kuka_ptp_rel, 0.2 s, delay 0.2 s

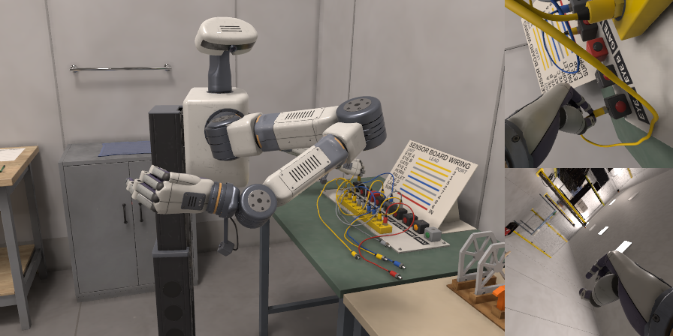R joints 104 26 103 125 -48 47 -135, -100 -526 452, -76 60 25, -60 -79 8, 12, tips 15 28 125, 15 66 125, 6 44 74, -10 40 66, -22 39 59. L joints 41 55 -54 51 5 1 -5, 694 612 91, 60 66 -45, -74 67 0, 0, tips 14 -38 124, 16 -55 126, 7 -43 73, -10 -40 64, -21 -39 58. Torso joints 816. Base. Camera 58 -1311 710, 6 96 -29, 100 -7 0

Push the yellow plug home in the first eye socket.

R: PTP_REL {A1 -0.02, A2 0.15, A3 -0.01, A4 -0.11, A5 -0.03, A6 -0.06, A7 0.00}
R: GRIP(12.4)
L: PTP_REL {A1 -0.34, A2 -0.02, A3 0.49, A4 0.38, A5 -0.11, A6 -0.27, A7 -0.19}
L: SET_middle({middle_x 0.0, middle_y 0.0, middle_z -1.0})
L: SET_ring({ring_x 0.1, ring_y 0.2, ring_z -1.7})
L: SET_little({little_x -0.4, little_y 0.1, little_z -1.6})
